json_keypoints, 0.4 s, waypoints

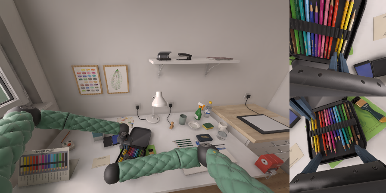R 536 198 51, 54 -8 -83, -15 -99 0, 105. L 695 245 57, 7 -1 -100, 15 99 0, 7. Base. Camera 152 17 792, 89 13 -43, 14 -99 0
{"right": {"points": [470.3, 207.6, 151.3, 545.3, 259.3, 51.4, 526.0, 136.2, 50.9]}, "left": {"points": [686.2, 245.4, 176.8, 697.0, 257.9, 57.2, 693.1, 231.4, 57.1]}, "base": [0.0, 0.0, 0.000]}

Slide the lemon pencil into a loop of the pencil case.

{"right": {"points": [476.3, 206.0, 139.5, 552.1, 256.4, 39.8, 531.7, 134.2, 39.4]}, "left": {"points": [677.7, 249.4, 174.7, 686.7, 258.5, 55.0, 684.3, 238.6, 54.9]}, "base": [0.1, 0.0, 0.000]}
